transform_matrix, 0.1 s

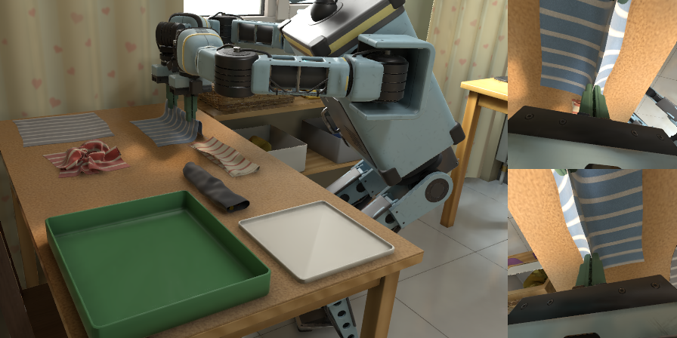R 534 -211 61, 0 1 -100, 94 33 0, 2. L 489 -89 59, 0 1 -100, -94 -34 0, 2. Base. Camera 614 1300 506, -20 -89 -40, -98 20 5
right matrix: -0.332 0.943 -0.001 0.534 0.943 0.332 0.014 -0.211 0.014 0.003 -1.000 0.061; gripper: 0.002
left matrix: 0.336 -0.942 -0.002 0.489 -0.942 -0.336 0.009 -0.089 -0.009 -0.001 -1.000 0.059; gripper: 0.002
base: 0.000 0.000 0.000

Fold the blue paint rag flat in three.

right matrix: -0.331 0.944 0.000 0.550 0.944 0.331 0.013 -0.202 0.013 0.004 -1.000 0.081; gripper: 0.001
left matrix: 0.336 -0.942 -0.001 0.505 -0.942 -0.336 0.010 -0.080 -0.010 -0.002 -1.000 0.078; gripper: 0.004
